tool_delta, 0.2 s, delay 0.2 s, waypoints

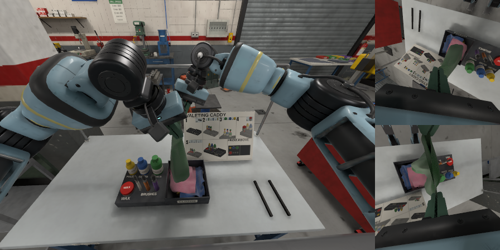R -26 263 393, -38 92 -13, -92 -39 -4, 3. L -27 239 266, 37 89 28, -92 40 -5, 2. Base. Camera 1455, 0 62 79, 100 0 0

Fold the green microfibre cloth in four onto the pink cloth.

R504515454479500497501 L488480454520500494501 B500500500
